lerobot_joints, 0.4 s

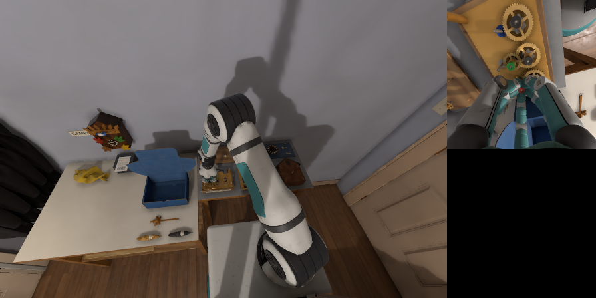R joints -25 50 108 1 20 -83, 509 208 941, 3 2 -100, -29 96 1, 6, tips 0 -11 145, 10 -4 146, 7 8 145, -7 8 146, -10 -4 145. Torso joints 889. Base. Camera 17 180 1829, 62 -7 -78, -11 -99 0
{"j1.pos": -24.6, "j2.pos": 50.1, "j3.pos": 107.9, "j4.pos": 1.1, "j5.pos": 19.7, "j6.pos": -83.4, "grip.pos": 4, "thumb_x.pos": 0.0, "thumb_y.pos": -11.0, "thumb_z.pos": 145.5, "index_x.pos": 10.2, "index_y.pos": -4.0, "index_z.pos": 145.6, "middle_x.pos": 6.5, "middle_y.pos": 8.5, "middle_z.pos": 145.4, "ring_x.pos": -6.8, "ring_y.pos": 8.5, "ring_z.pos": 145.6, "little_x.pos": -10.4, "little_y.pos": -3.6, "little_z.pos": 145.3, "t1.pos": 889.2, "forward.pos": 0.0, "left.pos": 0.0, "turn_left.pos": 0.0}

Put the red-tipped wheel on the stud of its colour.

{"j1.pos": -24.6, "j2.pos": 50.1, "j3.pos": 107.9, "j4.pos": 1.1, "j5.pos": 19.7, "j6.pos": -83.5, "grip.pos": 6, "thumb_x.pos": 0.0, "thumb_y.pos": -13.2, "thumb_z.pos": 145.3, "index_x.pos": 11.4, "index_y.pos": -3.7, "index_z.pos": 145.8, "middle_x.pos": 8.0, "middle_y.pos": 10.4, "middle_z.pos": 145.0, "ring_x.pos": -6.6, "ring_y.pos": 9.7, "ring_z.pos": 145.7, "little_x.pos": -11.4, "little_y.pos": -3.6, "little_z.pos": 145.3, "t1.pos": 889.0, "forward.pos": 0.0, "left.pos": -0.1, "turn_left.pos": 0.0}
